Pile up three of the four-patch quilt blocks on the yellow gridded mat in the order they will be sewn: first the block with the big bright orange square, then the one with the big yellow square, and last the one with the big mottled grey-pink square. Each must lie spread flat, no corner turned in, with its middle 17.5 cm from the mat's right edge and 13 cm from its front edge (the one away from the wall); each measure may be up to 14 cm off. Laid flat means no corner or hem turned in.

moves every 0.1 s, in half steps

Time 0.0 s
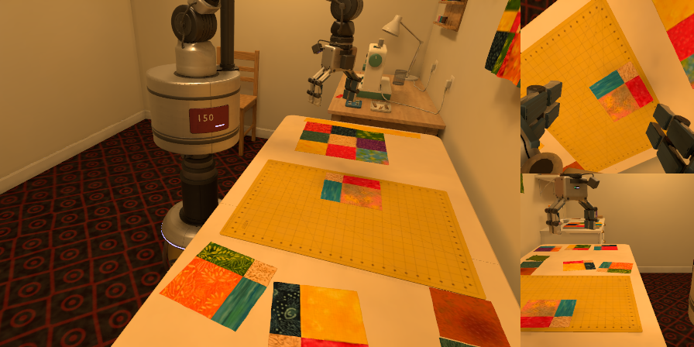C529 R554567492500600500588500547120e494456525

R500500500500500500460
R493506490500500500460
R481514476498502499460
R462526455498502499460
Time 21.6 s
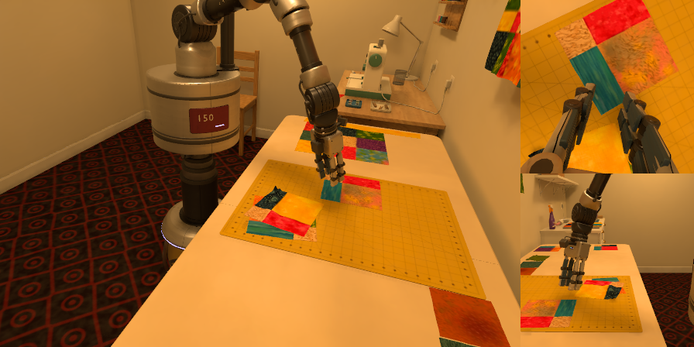C529 R558618472527595516552499414042e503491497

R521516502
hold
hold
hold
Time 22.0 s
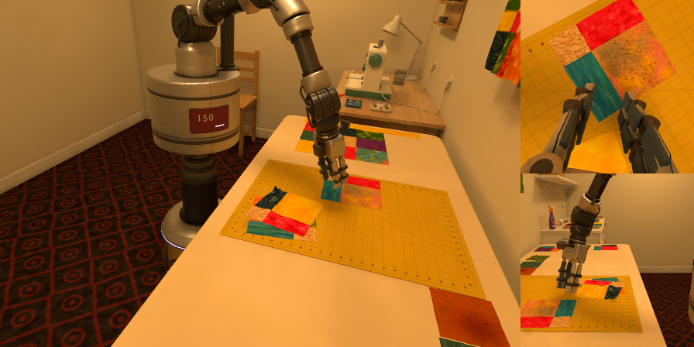C529 R560619473529594517549500413042e504494496

R476502496497500505460
R452504493495502510460
R419506488490502517460
R402506486488502522461
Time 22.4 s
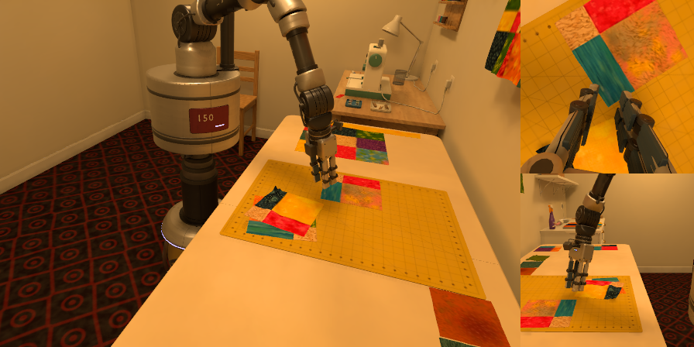C529 R553620471525596514549500413032e502491495

R389508484486502525500
R387508483487502527500
R391514483486502525500
R402520484488502522500
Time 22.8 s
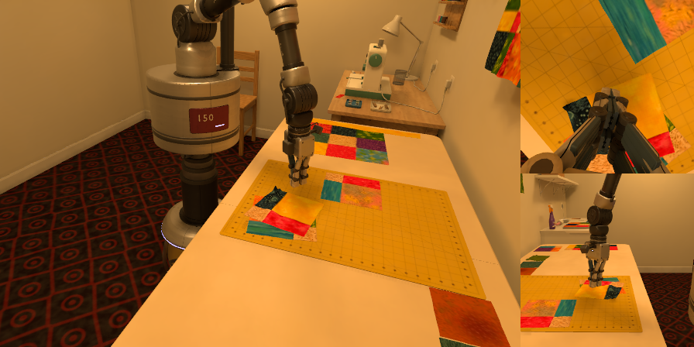C529 R530622468508600504548500412000e498486494

R420522490490502517500
R439520490494502514500
R465514493
R487508498497500505500
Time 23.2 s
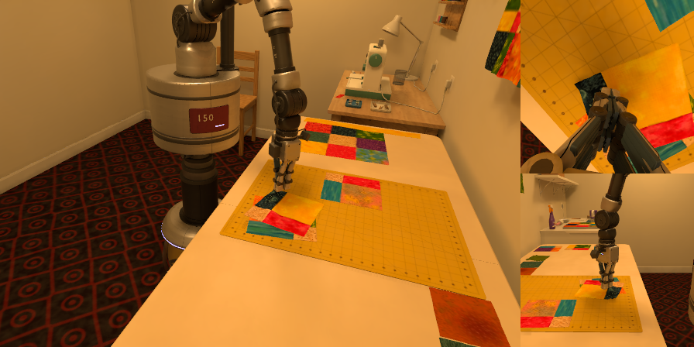C529 R520625466501600501547500412000e496487492

hold
hold
R500500500
R497508505
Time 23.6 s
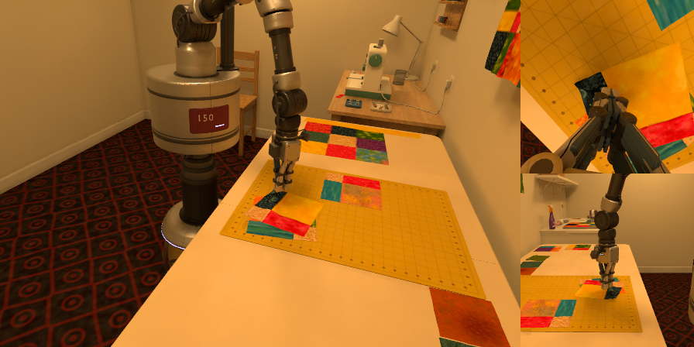C529 R520625466500600500547500412000e496487492

R495524512
R493534521
R493532525
R493522525
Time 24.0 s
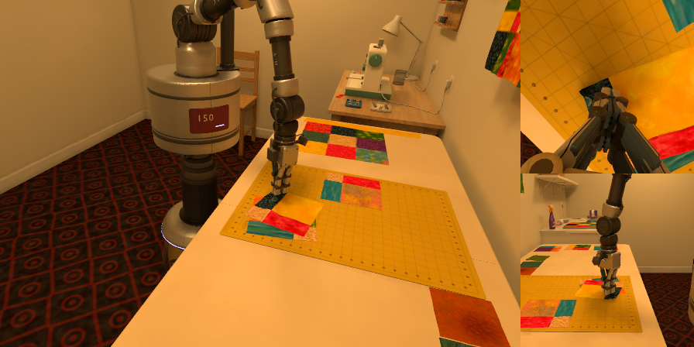C529 R519630469500600500547500412000e498490492

R491512527
R491508527
R493504525
R492504523
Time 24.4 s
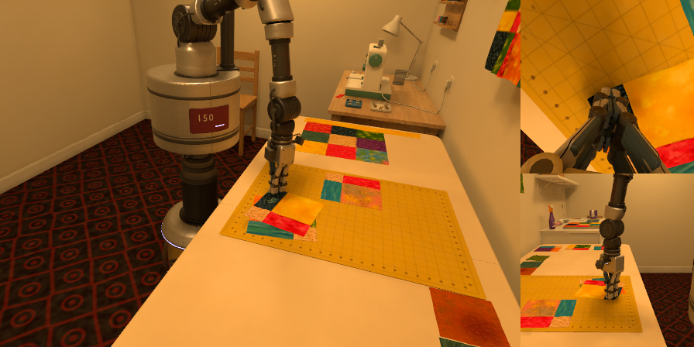C529 R517632475500600500547500412000e499490493

R493504521
R494504516
R497504511
hold
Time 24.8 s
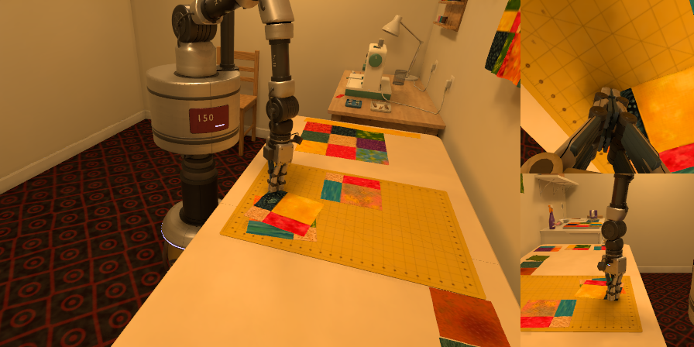C529 R516633478500600500547500412000e500490494

hold
R500490500
R500474500
R510458499
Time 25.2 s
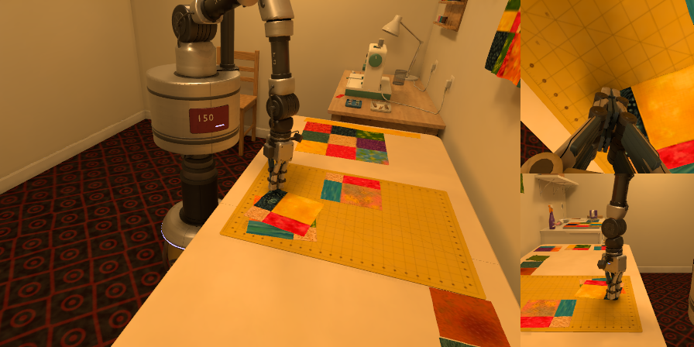C529 R516630478500600500547500412000e500488494

R524450497
R536452496
R538462493
R528478496
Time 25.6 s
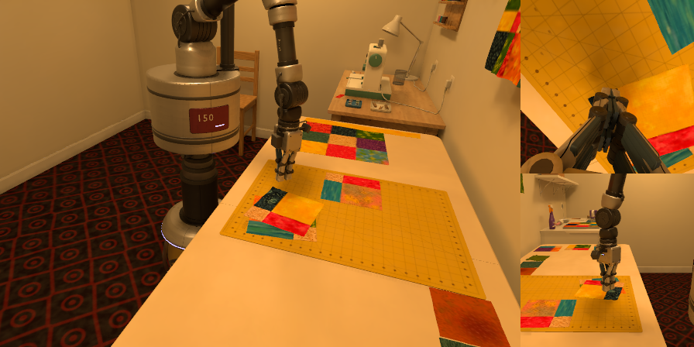C529 R522622477500600500547500412000e499482498

R516490498
hold
hold
hold
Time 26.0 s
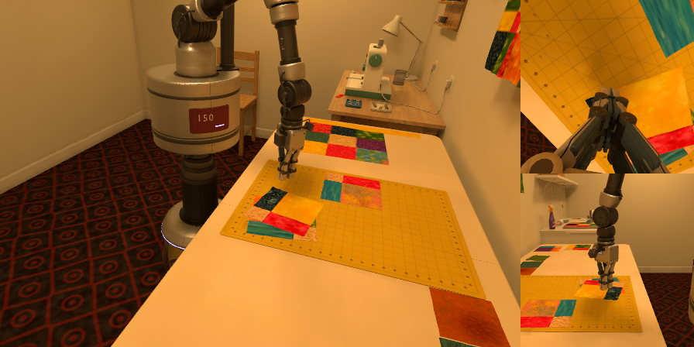C529 R523621477500600500547500412000e500482499

R518494499503500495530
R541486497507500488500
R569476493510500483500
R587472490512500478500
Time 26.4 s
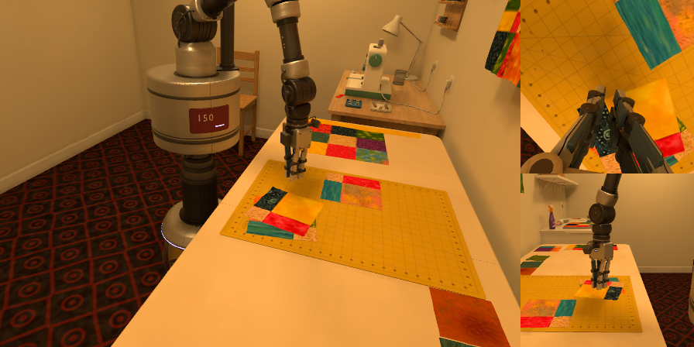C529 R530619476506600503547500412014e500481499

R601470490513498473500
R605476491515498473500
R603492489513498473500
R593510490512500478500
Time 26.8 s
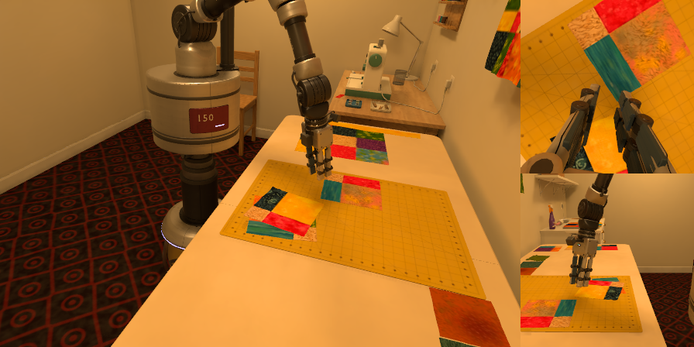C529 R551615474523596513548500412030e501485498

R573524494510500483500
R553528495507500488500
R529520498
hold
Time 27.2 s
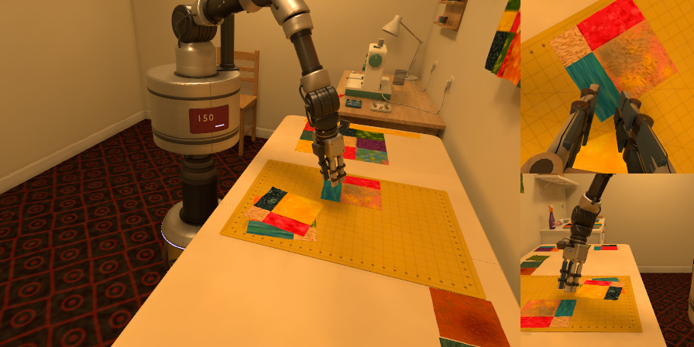C529 R560619473529594516548500412030e504493496

R500502500
hold
hold
hold
R500520500
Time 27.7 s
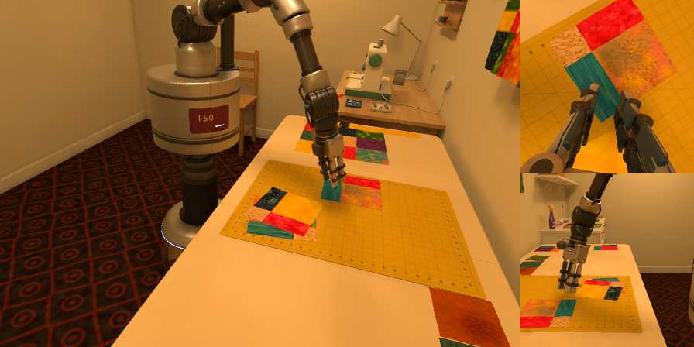C529 R560619473530594516548500412030e504493496

R502540499
R502552499
R501544498
R500536500
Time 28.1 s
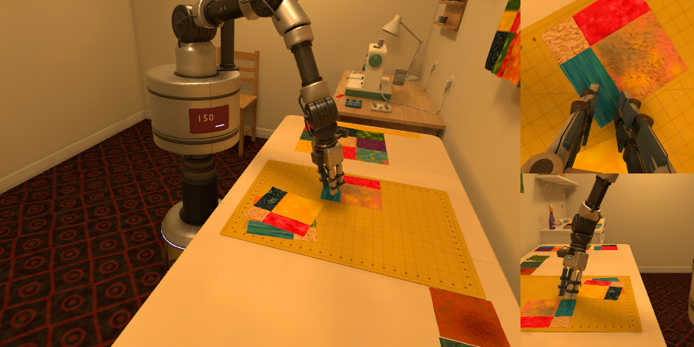C529 R560627473529594517548501412030e506500495

R500530500
R500522500
hold
hold
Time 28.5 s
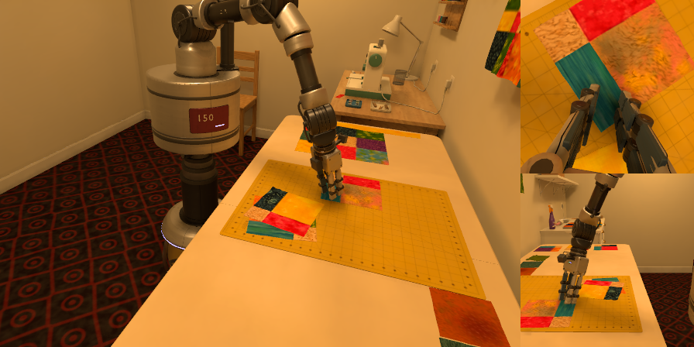C529 R560631473530594516548500412030e506503494

hold
R498504501500498500490
R498504499500498500490
R498504499500500500490
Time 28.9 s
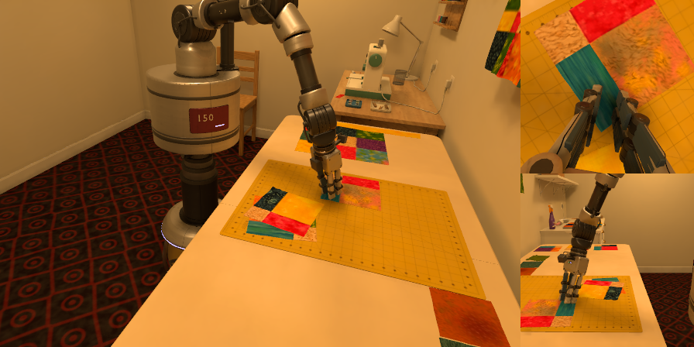C529 R560631473530594517548500412020e506503494

R499504498499500498490
R498504501499500498490
R500504500500500500492
R500504500500500500495
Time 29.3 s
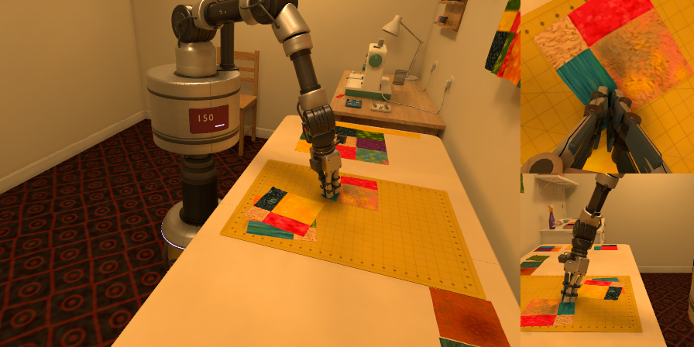C529 R559631473530594516548500412007e506503494

hold
R500502500500500500500
R498498501
R494472495500498500500
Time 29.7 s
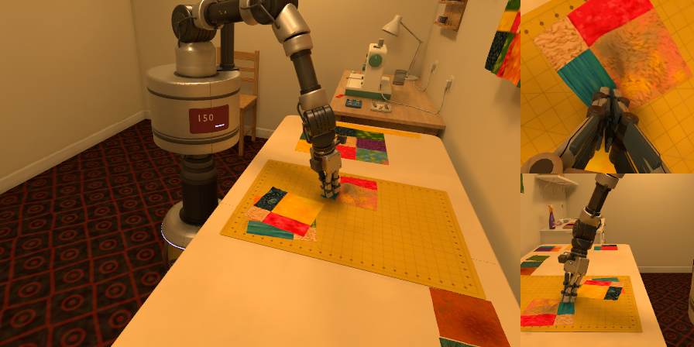C529 R559631473530594517548500412002e506503494

R488444489500496500500
R476428476500492500500
R469438471500490500500
R474464476
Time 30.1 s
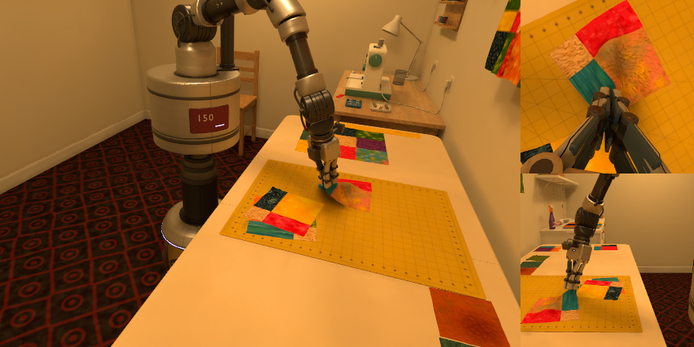C529 R556621470529594518552500414002e502495493

hold
hold
hold
hold
hold
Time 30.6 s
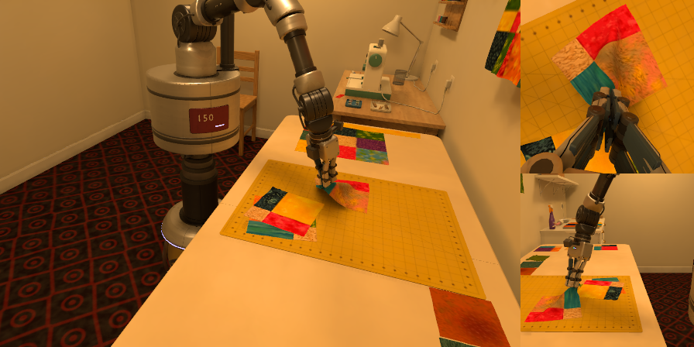C529 R554619468529594518553500415002e501493493

R483500484500496500500
R463500467500494500500
R439500447500490500500
R425500436500490500500
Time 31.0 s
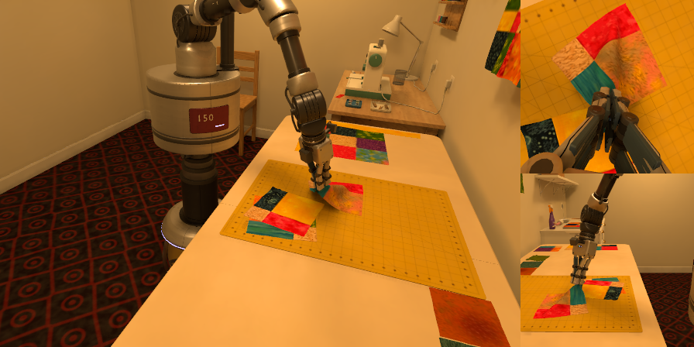C529 R549619463529594519556500417002e497494489

R416500433500492500500
R414500431500494500500
R410500432
R410502432
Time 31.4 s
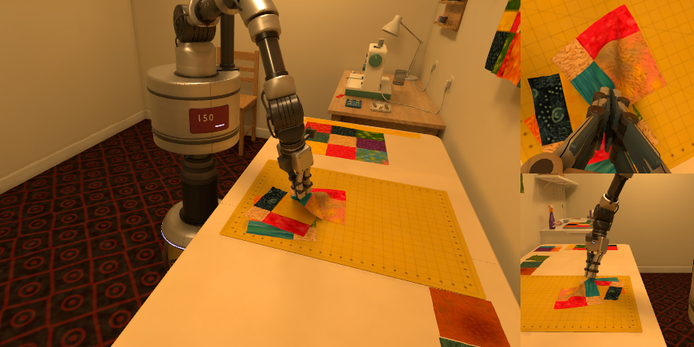C529 R533619450528594520559500420002e487495481

R408502435501502502500
R410504439501504502500
R411510442500506500500
R416518447
